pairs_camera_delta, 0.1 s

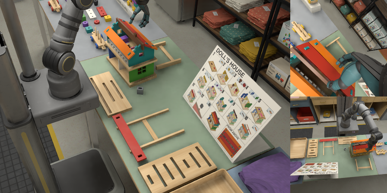R -41 -355 1562, -49 78 38, 71 11 70, 52, tips 12 5 104, 20 69 105, 5 69 105. Base. Camera 1103, 0 -71 -70

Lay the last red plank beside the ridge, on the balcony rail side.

position x=+0 y=-24 z=-24 grip=-3 thumb thumb_x=+0 thumb_y=+4 thumb_z=+0 index index_x=+0 index_y=+0 index_z=+0 middle middle_x=+0 middle_y=+0 middle_z=+0 | base forward=+0 left=+0 turn_left=+0.0
